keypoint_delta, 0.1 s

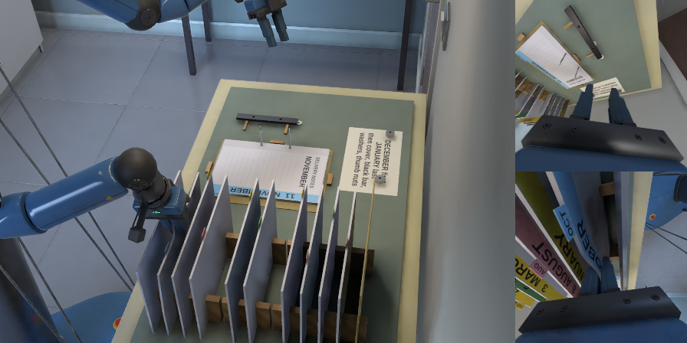R -221 1025 954, 19 95 25, -97 14 21, 8. L -3 970 1556, 29 88 -37, 78 0 62, 30. Base. Camera 1214, -4 68 73, 100 6 0

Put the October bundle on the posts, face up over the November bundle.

R500489502492502502508499498 L500500500 B500500500
